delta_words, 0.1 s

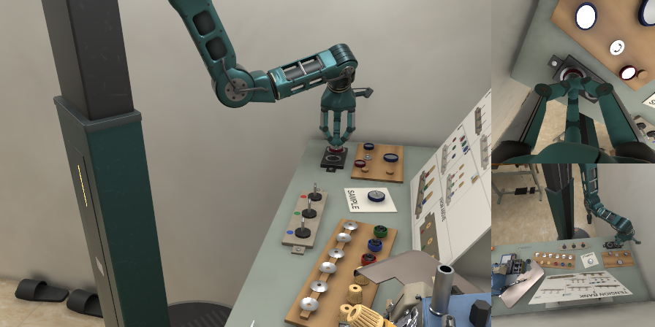R 227 487 1176, 0 100 1, -17 1 -98, 0, tips 0 -5 152, 7 4 153, -6 4 153. Base. Camera 534, -2 42 91, 100 4 0

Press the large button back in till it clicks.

R left 1 down 10 tipaway 0t500504498i491495496m510494495 B500500500
